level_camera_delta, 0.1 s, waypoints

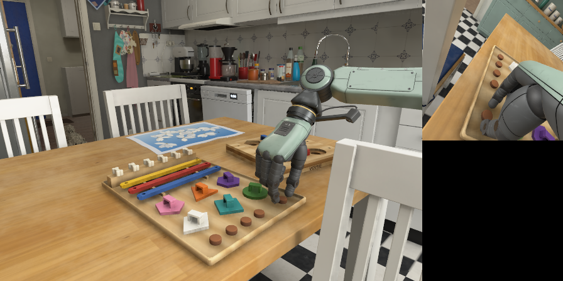R 153 292 573, -1 100 0, -81 -1 -59, 13, tips 19 34 149, 20 79 150, 8 52 89, -13 49 79. Camera 321, -1 28 96, 100 2 0

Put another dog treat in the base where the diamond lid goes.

R500505502500500499499t500500500i500500500m500500499r500500499
